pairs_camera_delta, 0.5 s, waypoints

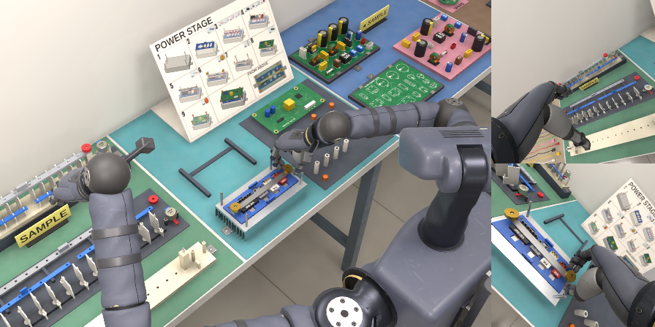R 110 10 1661, 0 66 75, -85 -40 35, 29, tips 15 25 124, 24 69 125, 6 69 126, -10 40 66, -22 39 59. L -296 87 1223, -1 66 75, 77 48 -41, 96, tips 15 12 123, 21 -106 124, 4 -106 125, -13 -107 122, -28 -104 102. Base. Camera 1333, 1 -66 -75

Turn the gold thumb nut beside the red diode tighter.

R: position x=+0 y=+0 z=+0 rotation rx=-0.1 ry=+0.0 rz=+0.2 grip=-12 thumb thumb_x=+0 thumb_y=+6 thumb_z=+0 index index_x=+0 index_y=-6 index_z=+0 middle middle_x=+0 middle_y=-8 middle_z=-1 ring ring_x=+0 ring_y=+0 ring_z=-1 little little_x=+0 little_y=+0 little_z=+0 | L: position x=+0 y=+0 z=+0 | base forward=+0 left=+0 turn_left=+0.0
